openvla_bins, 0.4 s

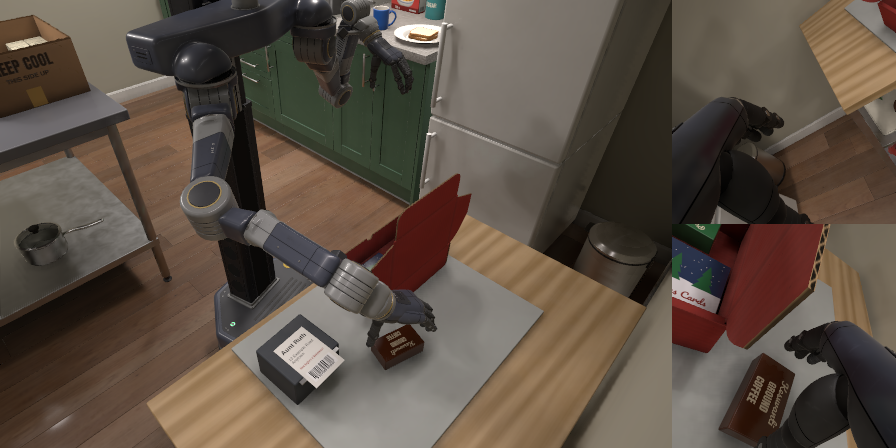R 120 210 889, 1 76 65, 88 -32 35, 96, tips 15 -12 123, 21 106 124, 4 106 125, -13 107 122, -28 104 102. L 156 -412 1342, 11 81 57, -75 -30 58, 96, tips 15 11 123, 21 -105 125, 4 -105 125, -13 -105 122, -28 -103 103. Base. Camera 1618, -1 -76 -65

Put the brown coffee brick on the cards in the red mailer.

130 143 141 128 128 128 255 128 128 128 128 128 128 128 128 128 128 128 128 128 128 128 128 128 128 128 128 128 255 128 128 128 128 128 128 128 128 128 128 128 128 128 128 128 128 128 128
